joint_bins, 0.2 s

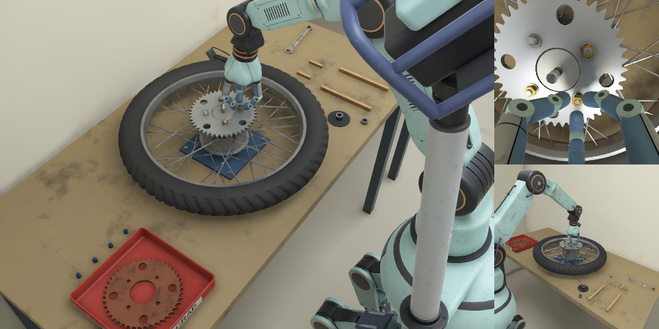R joints 0 23 91 5 52 103, 522 19 157, 6 7 -100, -27 -96 -8, 17, tips 0 -17 147, 14 8 147, -14 8 146. Torso joints 194. Base. Camera -168 777 1083, 44 -49 -75, -76 -66 -1

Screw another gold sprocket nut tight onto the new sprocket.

128 128 128 128 128 39 33 128 128 128 128 128 128 128 128 128 128 128 128 128
